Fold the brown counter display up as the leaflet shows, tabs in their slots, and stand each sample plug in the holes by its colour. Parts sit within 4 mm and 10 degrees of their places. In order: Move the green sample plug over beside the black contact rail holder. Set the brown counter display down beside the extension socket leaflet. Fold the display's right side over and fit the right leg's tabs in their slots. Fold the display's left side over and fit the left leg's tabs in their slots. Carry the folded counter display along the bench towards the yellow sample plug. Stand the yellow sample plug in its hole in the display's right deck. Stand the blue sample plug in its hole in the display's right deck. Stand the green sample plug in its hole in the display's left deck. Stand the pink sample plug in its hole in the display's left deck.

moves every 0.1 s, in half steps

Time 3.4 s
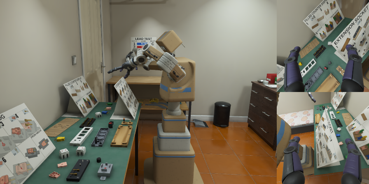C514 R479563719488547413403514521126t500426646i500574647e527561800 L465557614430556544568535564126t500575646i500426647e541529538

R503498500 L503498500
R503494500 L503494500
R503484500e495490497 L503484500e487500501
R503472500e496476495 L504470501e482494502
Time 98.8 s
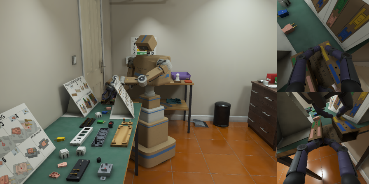C514 R440642751482525405408529525000t500494645i500508645e473630871 L421635731459571442418500557012t500515646i500486647e512595756

R500504500501498516500
R500506500502496518500
R502506501501496520500 Lt500502502
R502506501501496520500
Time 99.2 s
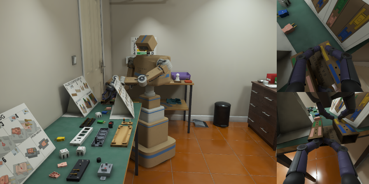C514 R440642751481522404404517523000t500495644i500508645e472630872 L421635731459570442418500557012t500514646i500486647e512595756

R502506501500496517500
R502506501501498513500 Lt500502501
hold
hold
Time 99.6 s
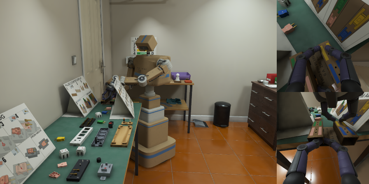C514 R440642751481519404403508521000t500495644i500508645e471630872 L421634731459570442418500557011t500514647i500486647e512595756

Lt500502500
R500504500502500497500
R500500500502500487500
R500496500501500478500
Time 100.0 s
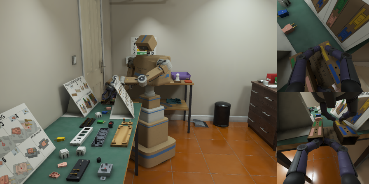C514 R440642751481521404403511521000t500494645i500508645e471630872 L421635731459570442418500557012t500514646i500486647e512595756

R499496502501500471500
R499496502500500468500
R500496500501500474500
R500496500501500481500t500522487i500465476
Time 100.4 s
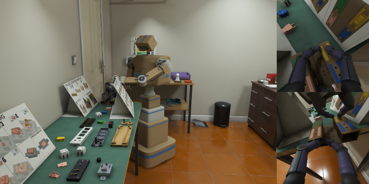C514 R440641751486524404408532521000t500494645i500508645e471630871 L421635731459571442418500557011t500514646i500486647e512595756

R500496500500500490500
hold
Lt500501501
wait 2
R500496500502500501500
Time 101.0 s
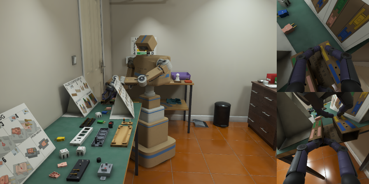C514 R440641751487524404408534521000t500494645i500508645e471630871 L421634731459570442418500557011t500514646i500486647e512595756

R500496500502500504500
hold
hold
R500496500502500504500
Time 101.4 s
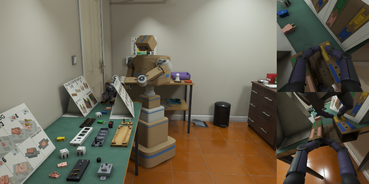C514 R439641752486525404408532521000t500494645i500508645e470630871 L421634731459570442418500557012t500514646i500486647e512595756

R500496500503500507500
R500496500503500507500
R500498500501500506500
R500500500
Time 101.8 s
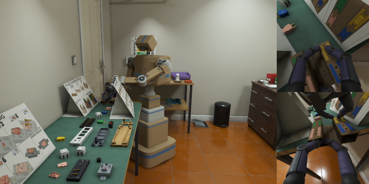C514 R439641752485525404406527522000t500494645i500508645e470630871 L421634731459570442418499557012t500514646i500486647e512595756

R503502500500500503500
R503502500502500504500
R503502500503500507500
R503500500503500510500 Lt500501500
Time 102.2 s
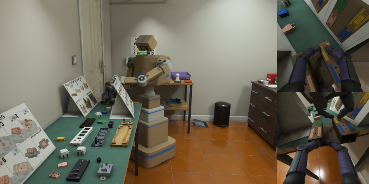C514 R439642752484525404405523522000t500494645i500508645e470630871 L421634731459570442418500557011t500514646i500486647e512595756

R503502500504500512500
R503502500504500512500
R503504500505500511500
R503504500503502507500
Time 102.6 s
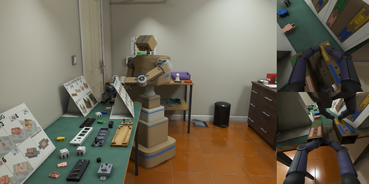C514 R439642751482525405404515522000t500494645i500508645e471630872 L421635731459570442418500557012t500514646i500486647e512595756

hold
hold
R500500500502500497500 Lt500500501
R500498500502500494500
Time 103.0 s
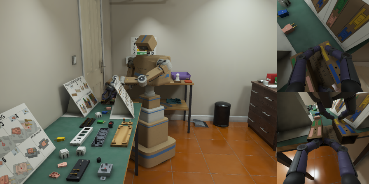C514 R439642752482525405404516523000t500494645i500508645e471630872 L421635731459570442418500557011t500514646i500486647e512595756

R500496500501500491500
R500498500500500490500
Lt500501500
R503502500500500497500 Lt500501500
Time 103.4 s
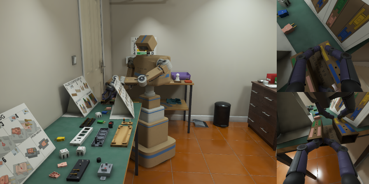C514 R439642752483525405405520522000t500494645i500508645e471630871 L421635731459570442418500557011t500514646i500486647e512595756

R503504500
R503504500502500501500
hold
Lt500499500
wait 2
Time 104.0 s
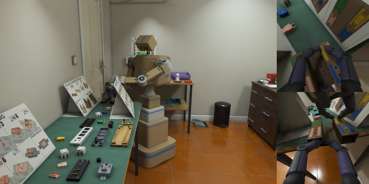C514 R439642751483525405404519522000t500494645i500508645e471630871 L421635731459570442418500557011t500514646i500486647e512595756

R503500500501500496500
R503498500500500493500
hold
R503498500501500496500
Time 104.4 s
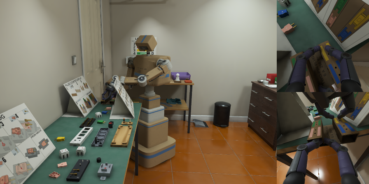C514 R439642751483525405405522522000t500494645i500508645e471630871 L421635731459570442418500557011t500514646i500486647e512595756

Li500501499
Lt500500501
R503498500
R502500501500500503500
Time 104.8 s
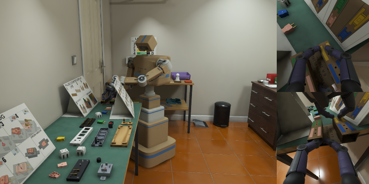C514 R439642751484525405405523522000t500494645i500508645e471630871 L421634731459570442418500557011t500514646i500486646e512595756

R502500501502500504500t500521488i500465475 Lt500501500i500501500
R502502501503500507500
R502502501503500510500e492498501
R503504500504500512500
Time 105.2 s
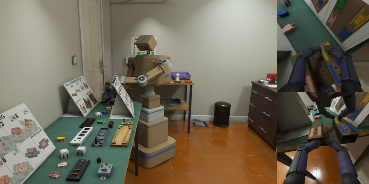C514 R439642751482525405404517522000t500494645i500507645e471630872 L421635731459570442418500557010t500514646i500487646e512595756

R503502500503500510500 Li500499501
R502502501
hold
hold
R503504500503500507500
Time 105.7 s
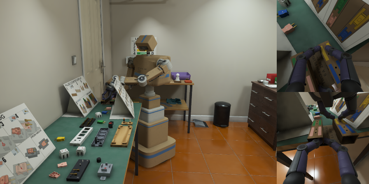C514 R439642751481524405404514522000t500494645i500507645e471630872 L421635731460570442418500557010t500514646i500487646e512595756

R503504500505500513500
R503502500504500515500
R503502500504500512500 L506504499i500498501
R508500499504500508500 L511504498
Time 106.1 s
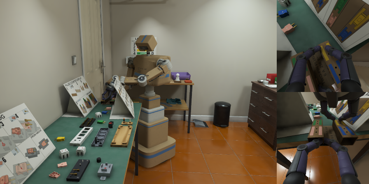C514 R440642751479524405403505523000t500494645i500507645e471630872 L421635731460570442418500557010t500514646i500487646e512595756

R514500498 L517504497
R525500496 L525504496t500499500
R531500495 L531504495i500500499
R533500494 L536504491
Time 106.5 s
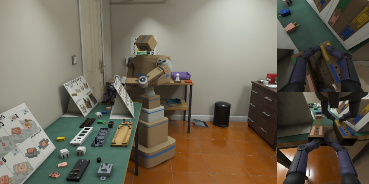C514 R443642751479525405403503523000t500495644i500508645e473630872 L424634731459570442418499557013t500516646i500486647e514598753

R536500494 L539504491t500497499
R536500494 L537504492
R536500494 L537504492
R531500495 L533504494
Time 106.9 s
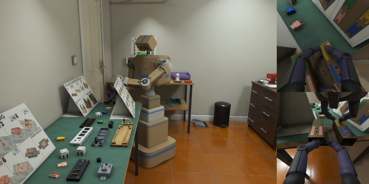C514 R449642750479525406403503523000t500495644i500507645e478631871 L431634729459570442418499557012t500515646i500486646e520602748

R527500497 L529504494t500497499
R520500497 L521504495
R514500498 L515504496
hold
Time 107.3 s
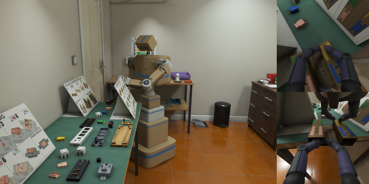C514 R453642749479525406403503523000t500495644i500508645e480631871 L434635729459571442418499557011t500514646i500486646e522603745

R506500499
hold
L507504497t500498500
Rt500516492i500472482
R504498501t500505498i500489496
R504496501t500499500i500501500 Lt500497500
Rt500497500i500503500
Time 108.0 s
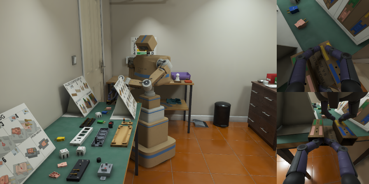C514 R453642749479525406403503523000t500494645i500509646e480631871 L434634729459571442418499557011t500514646i500486646e523603745

R505496503t500496499i500503499
R505494513i500502499 L505502496
R507494525t500498500 L505494496t500498499
R510496534 L498468496494498498500
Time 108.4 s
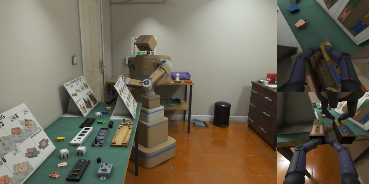C514 R454641751479526406403503523006t500490644i500512646e481632873 L435634728460571442418500557010t500513646i500486646e523603745

R511494537t500498501e496504537 L490442497488498499500t500500499
R506494526t500497501i500501501e463500528 L490450500490498500500t500502500
Rt500497501e432496516
R502498501t500497501i500502501e416490504
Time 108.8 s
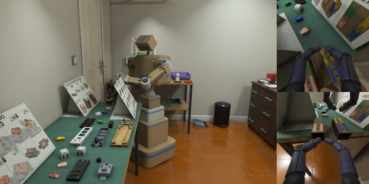C514 R455641757479525406403503523009t500487645i500513646e475632879 L433626728461567438417503556011t500513646i500486646e519599744

Re415482499 L503498500
Re420478492
Re422472486
Re425470481
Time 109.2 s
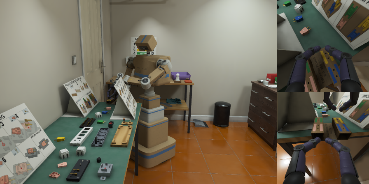C514 R456641757479525406403503523012t500486646i500514646e458628878 L433626727461568438417503556011t500514646i500486646e519599744

Re430466477
Rt500497500i500503500e434462472 L502496501
R503492507t500485500i500515500e451470482 L495464497493500500500
R507488515503500500500t500476500i500523500e474484499 L490422490484498498500
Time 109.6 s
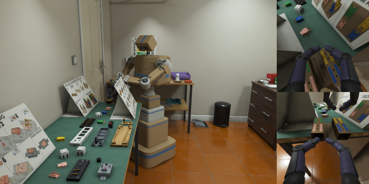C514 R455641757479525406403503523020t500481646i500518646e446621874 L432624727461566436417504556011t500514646i500486646e519598744

R512484518506500499500t500480500 L489394485480496498500
R511480513510498500500i500513500 L494386481480494498500
R509480504514498498500 L500388476480494498500
R508478496517498497500 L506390467480494498500
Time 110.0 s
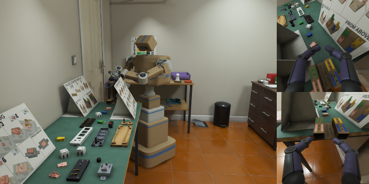C514 R457638760480532407403503522059t500461646i500537647e443619875 L431602723464557426415514552011t500514646i500486646e513585742

R509478491518498498500 L516396460481496496500
R506476487520498497500 L524396456482496497500
R506478485521498495500 L534404448486498500500
R504480483522498496500 L543412442490502500500
